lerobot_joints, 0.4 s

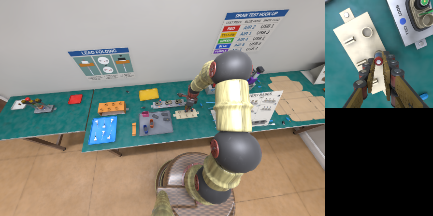R joints 1 21 36 95 0 27 104, 554 -12 50, 0 0 -100, 96 -27 0, 15. Torso joints 255. Base. Camera 46 192 930, 51 0 -86, 1 -100 0
{"j1.pos": 1.5, "j2.pos": 21.2, "j3.pos": 36.5, "j4.pos": 95.0, "j5.pos": 0.3, "j6.pos": 26.9, "j7.pos": 104.0, "grip.pos": 11, "t1.pos": 254.8, "forward.pos": 0.0, "left.pos": 0.0, "turn_left.pos": 0.0}

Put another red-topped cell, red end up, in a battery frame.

{"j1.pos": 0.7, "j2.pos": 16.1, "j3.pos": 33.5, "j4.pos": 96.8, "j5.pos": 0.3, "j6.pos": 33.2, "j7.pos": 104.8, "grip.pos": 6, "t1.pos": 254.9, "forward.pos": 0.2, "left.pos": 0.2, "turn_left.pos": 0.0}
